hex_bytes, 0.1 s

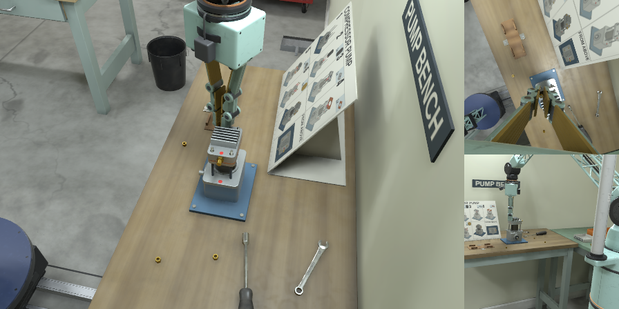R -7 538 603, 0 100 0, 78 0 -63, 9. Base. Camera 725, 2 74 68, 100 -2 0

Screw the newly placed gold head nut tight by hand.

8047FB800800800800F62800800800
